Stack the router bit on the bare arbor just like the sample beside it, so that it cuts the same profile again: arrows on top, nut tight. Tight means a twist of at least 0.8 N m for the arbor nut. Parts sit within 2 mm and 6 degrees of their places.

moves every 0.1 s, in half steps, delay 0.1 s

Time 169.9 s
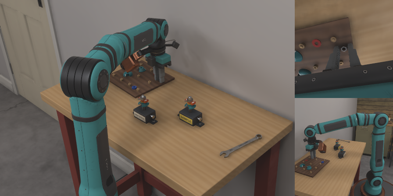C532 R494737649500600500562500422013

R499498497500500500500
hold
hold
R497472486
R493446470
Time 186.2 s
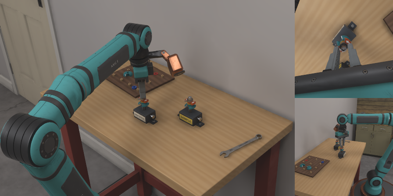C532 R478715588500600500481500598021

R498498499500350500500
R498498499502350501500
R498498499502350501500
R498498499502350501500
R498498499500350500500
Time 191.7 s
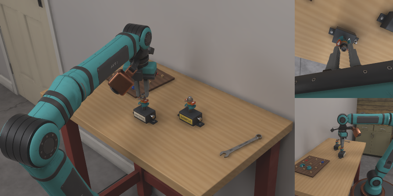C532 R478715588500600500597500476021

R498498499500446500500
R498498499500402500500
R498498499500372500500
R498498499500356500500
R500498500501352498500
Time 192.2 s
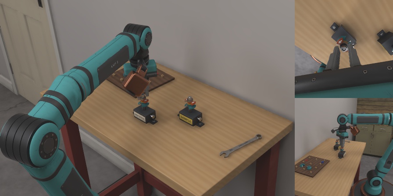C532 R478716588499600500597501525021

R500498500501350498500
R498498499501350498500
R498498499501350498500
R498498499501350498500
R498498499501348498500
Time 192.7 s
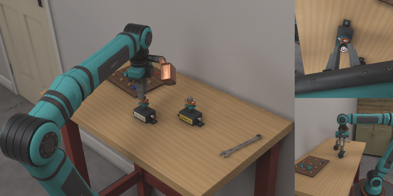C532 R478716588499600500530500595021

R498498499501348498500
R498498499501348498500
R498498499500350500500
R498500499500350500500
R498500499500350500500
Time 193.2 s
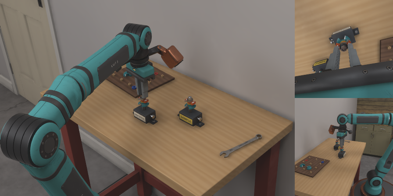C532 R478715588500600500434500575021

R498498499502350501500
R498498499502350501500
R498498499502350501500
R498498499500350500500
R498498499500348500500
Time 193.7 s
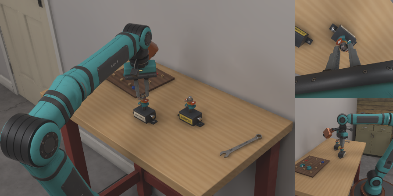C532 R478716588500600500401500484021

R498498499500348500500
R498498499500348500500
R498498499500350500500
R498498499500350500500
R500498500500356500500
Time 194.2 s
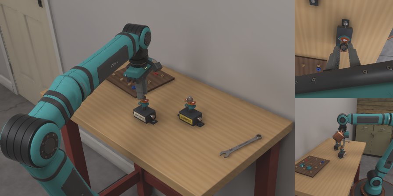C532 R478716588500600500463500407021

R500498500499384502500
R498498499499418502479
R498498499499454502500
hold
hold
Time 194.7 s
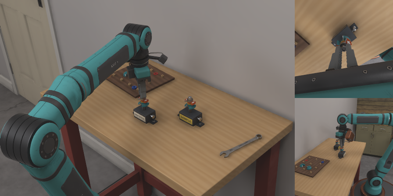C532 R478715588500600500526500404012

R498500499500506500500
R498500499500546500500
R498500499500592500500
R498500499500628500500
R498500499500644500500
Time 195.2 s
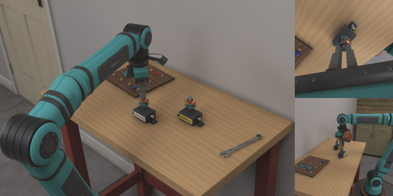C532 R478716588500600500501500400012

R498500499500650500500
R498500499500652500500
R498500499500654500500
R498500499500654500500
R498500499501654498500
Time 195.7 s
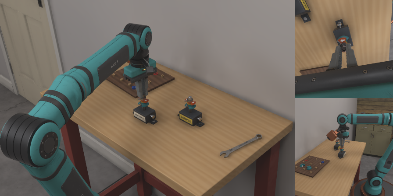C532 R478716588499600500415499447012

R498500499501654498500
R498500499500654500500
R498500499500652500500
R498500499498652499500
R498500499498652499500
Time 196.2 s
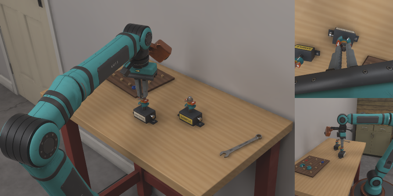C532 R478716588499600500411499546012

R498500499498654499500
R498500499500654500500
R498500499500654500500
R498500499500654500500
R498500499499654502500
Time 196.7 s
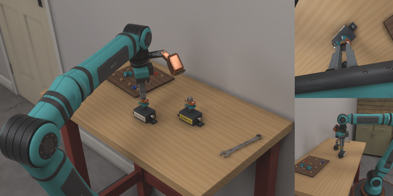C532 R478716588500600501494499600012

R498500499499654502500
R498500499499654502500
R498500499499654502500
R498500499499654502500
R498500499499654502500
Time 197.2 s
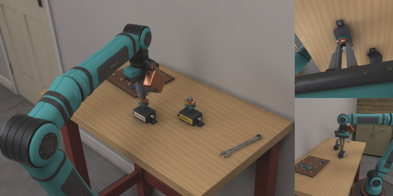C532 R478716588500600501583499555012

R498500499499650502500
R498500499499616502500
R498500499499570502500
R498500499500532500500
hold
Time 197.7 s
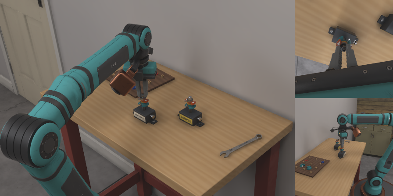C532 R478716588500600500598500479012

hold
hold
R498500499500500500510
R498500499500500500509
hold
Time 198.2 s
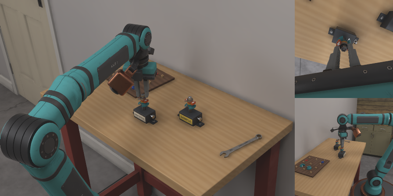C532 R478716588500600500597500476022

hold
R498498499500496500500
R498498499500462500500
R498498499500418500500
R500498500500380500500
R500498500500360500500
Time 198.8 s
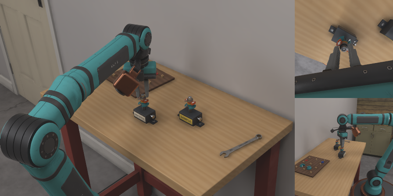C532 R478716588500600500600500499021

R498498499500352500500
R498498499500350500500
R498498499500350500500
R498498499501350498500
R498498499501350498500
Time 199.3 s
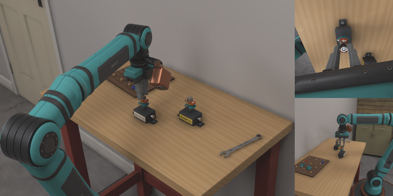C532 R478716588500600500555501583021

R498498499501348498500
R498498499500348500500
R498498499500348500500
R498498499502350501500
R498498499502350501500
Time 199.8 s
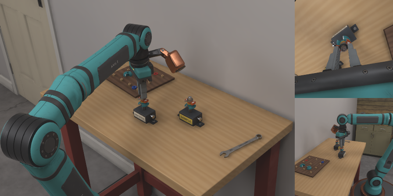C532 R478716588500600499458501591021

R498498499502350501500
R498498499500350500500
R498498499501348498500
R498498499500348500500
R498498499502348501500
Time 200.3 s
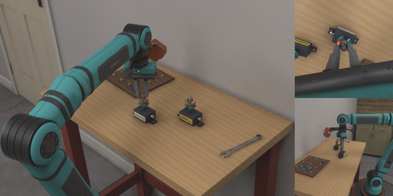C532 R478716588500600500401500511021

R498498499502350501500
R498498499502350501500
R498498499500350500500
R498498499500350500500
R500498500500348500500
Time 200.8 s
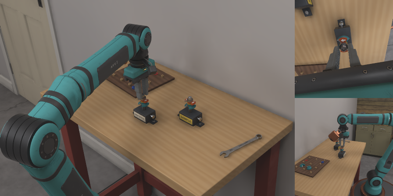C532 R478716588500600500438500421021

R500498500500350500500
R498500499500370500500
R498500499500404500479
R498498499500442500500
R498498499498470499500
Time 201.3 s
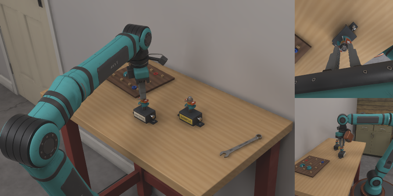C532 R478716588500600501521501402021

hold
hold
hold
hold
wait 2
R500498500500530500500
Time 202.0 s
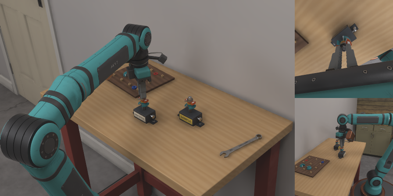C532 R478716588500600500529500404012

R500498500502574501500
R500498500502616501500
R498498499500640500500
R498498499500650500500
R498498499500652500500
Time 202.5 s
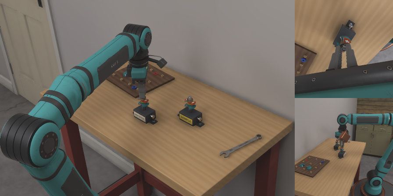C532 R478716588500600500480500402012

R498498499500652500500
R498498499501654498500
R498498499501654498500
R498498499501654498500
R498498499500654500500
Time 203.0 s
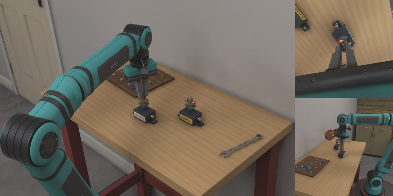C532 R478716588500600500406500467012

R498498499500654500500
R498498499500654500500
R498498499498654499500
R498498499498654499500
R498498499498654499500
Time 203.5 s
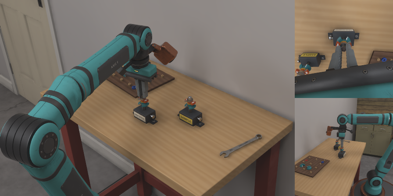C532 R478716588500600500424499565012

R498498499500654500500
R498498499500654500500
R498498499500654500500
R498498499499654502500
R498498499499654502500
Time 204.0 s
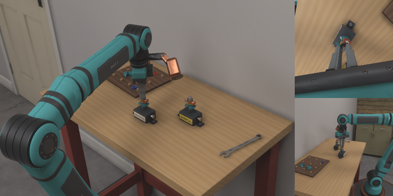C532 R478716588500600501517499599012

R498498499499654502500
R498498499499654502500
R497498501499654502500
R497498501500654500500
R497498501500632500500
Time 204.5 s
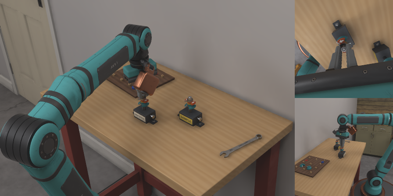C532 R478716588500600500594500535012

R498498499500588500500
R498498499502546501500
hold
hold
R498498499500502500500
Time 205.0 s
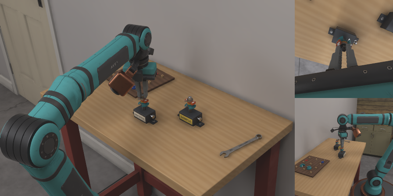C532 R478716588500600500597500477012

hold
hold
R498498499500500500510
R498498499500500500509
hold
hold
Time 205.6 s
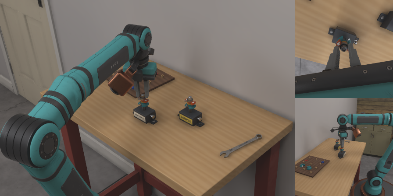C532 R478716588500600500597500476021

R500498500500480500500
R500498500500436500500
R498498499500394500500
R498500499500366500500
R498500499500356500500
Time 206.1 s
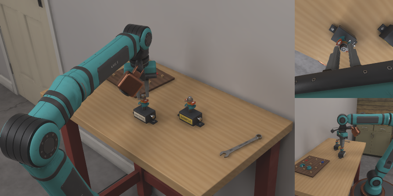C532 R478716588500600500599500510021

R498498499500352500500
R498498499501350498500
R498498499501350498500
R498498499501348498500
R498498499501350498500
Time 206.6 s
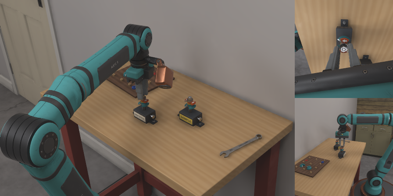C532 R478716588500600500545500589021

R498498499500350500500
R498498499500350500500
R498498499500348500500
R498498499503348499500
R498498499503350499500
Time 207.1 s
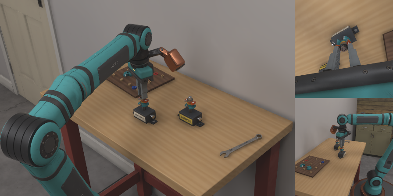C532 R478716588500600499448500585021

R498498499503350499500
R498498499500350500500
R498498499500350500500
R498498499500350500500
R498498499500350500500
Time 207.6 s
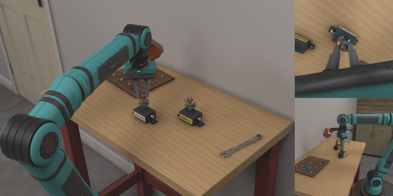C532 R478716588500600500400500500021

R498500499500350500500
R500500500500348500500
R500498500500348500500
R498498499500350500500
R498498499499350502500
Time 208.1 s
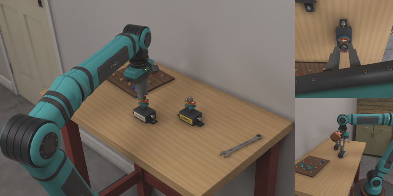C532 R478716588501600500448500415021

R498498499499360502500
R498498499499390502500
R498498499500426500479
R498498499500460500500
hold
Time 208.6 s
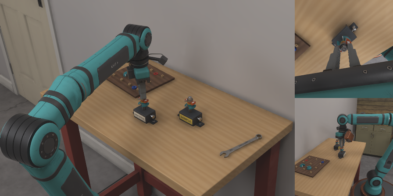C532 R478716588500600500523500403013

hold
R500498500500512500500
R500498500500556500500
R500498500500600500500
R500500500500632500500
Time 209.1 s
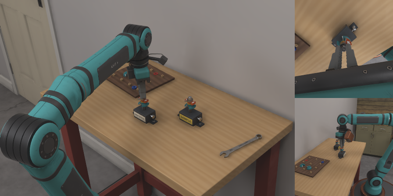C532 R478716588500600500514500401012

R500500500500646500500
R498500499500652500500
R498500499500652500500
R498500499500654500500
R498500499500654500500
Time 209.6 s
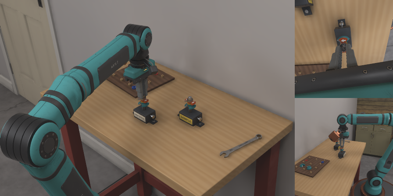C532 R478716588499600500425499434012

R498500499500654500500
R498500499498654499500
R498500499498654499500
R498500499498654499500
R498500499498652499500
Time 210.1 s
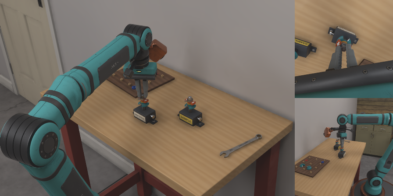C532 R478716588499600500405499531012

R498500499498652499500
R498500499498652499500
R498500499500654500500
R498500499500654500500
R498500499500654500500
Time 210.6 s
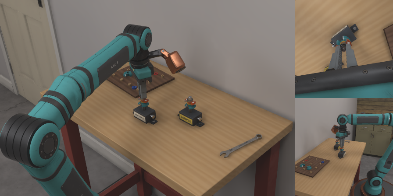C532 R478716588500600501478499598012

R498500499499654502500
R498500499499654502500
R497500501499654502500
R497500501499654502500
R497500501499654502500
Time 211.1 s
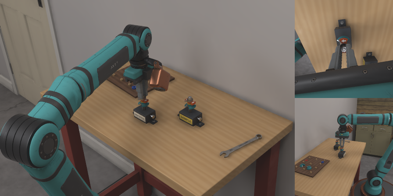C532 R478716588500600500573499568012

R498500499499654502500
R498498499500462500500
hold
R498498499
hold
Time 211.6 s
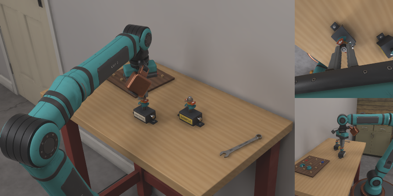C532 R478716588500600500595500532014

hold
R498498499501486498517
hold
hold
hold
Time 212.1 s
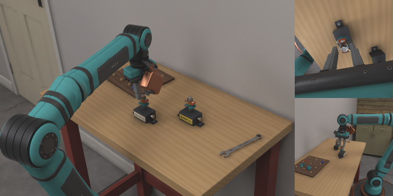C532 R478716588500600501582500558030

R505490496
R514474490
R537464479500492500500
R573466461500474500500
R606480443498454499500
R628496431498434499500
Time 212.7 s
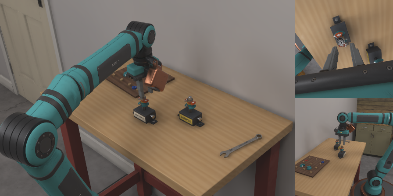C532 R483712585500600501579500561030

R640508424499420497500
R645520423499410497500
R647526421499406497500
R648532419498406496500
R647536421498406496500
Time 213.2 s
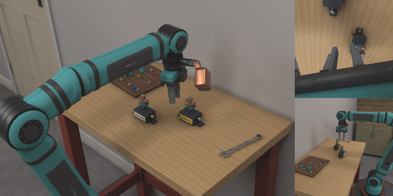C532 R509714572499600501539499592030

R645540420498406496500
R644544422499406497500
R644548422499406497500
R641550422499410497500
R633554427499416497500
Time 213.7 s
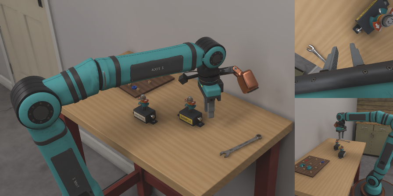C532 R537721557500600501477499597030

R616554435499432497500
R589550451499452497500
R559540467498472499500
R531526482498486499500
hold
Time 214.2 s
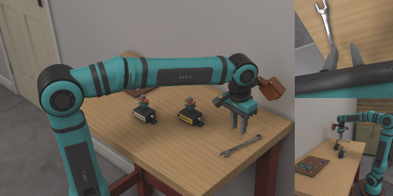C532 R559731546500600501439500579030

hold
hold
hold
R488498482500506500500
R476498463500514500500
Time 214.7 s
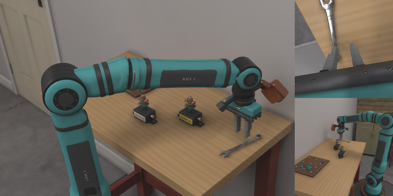C532 R560733545500600500437500577030

R464498446500520500500
R459498438500524500500
R464500446500520500500
R472502458500514500500
R482500476
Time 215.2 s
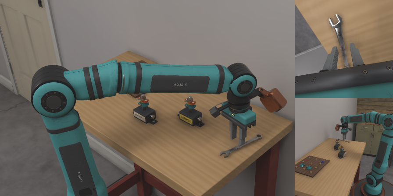C532 R554734535500600500447500585030

R489500488
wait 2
R498498499
hold
R498500499
R498508499
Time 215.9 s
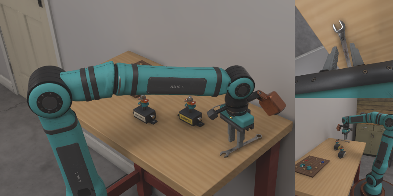C532 R553734533500600500449500586030

R498516499
R498524499500502500500
R497526501
R497524501
R497518501
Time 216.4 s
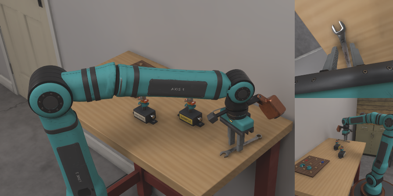C532 R553738533500600500449500586030

R498510499
hold
hold
R498498499500500500470
hold
